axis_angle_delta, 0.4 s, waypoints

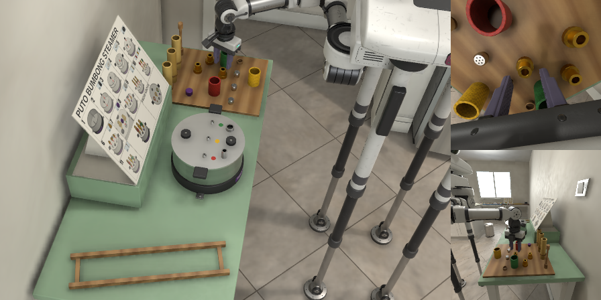R 622 -227 80, 0 0 -100, 91 -41 0, 41. Base. Camera 437 1314 1481, 6 -63 -77, -99 -16 5

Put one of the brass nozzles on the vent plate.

position: -0.2 0.0 -3.8
base: 0.0 0.0 0.0
